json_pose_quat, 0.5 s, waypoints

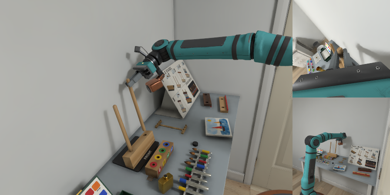R 804 88 317, 36 80 -47, 85 -49 -18, 14. Camera 356 695 588, 47 -78 -42, -87 -48 -8
{"arm": {"position": [0.804, 0.088, 0.317], "rotation": [0.322, -0.764, -0.388, -0.402], "gripper": 0.014}}

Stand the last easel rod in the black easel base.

{"arm": {"position": [0.802, 0.089, 0.305], "rotation": [0.322, -0.765, -0.387, -0.401], "gripper": 0.000}}
